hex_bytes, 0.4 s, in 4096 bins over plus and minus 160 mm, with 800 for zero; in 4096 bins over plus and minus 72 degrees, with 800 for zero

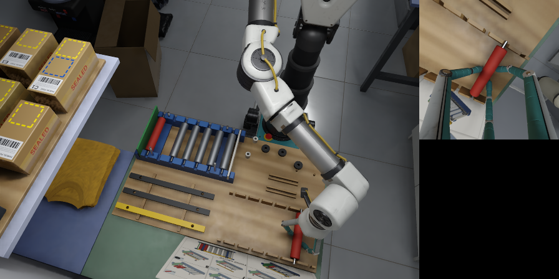R 263 960 201, 0 100 0, 96 0 -27, 37, tips 0 -26 200, 21 13 200, -22 13 200. Base. Camera 1765, -1 87 49, 100 2 0

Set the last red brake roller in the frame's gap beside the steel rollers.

7FA7FA799800800800E888008627EE79D7B87E086C7C37DF800800800
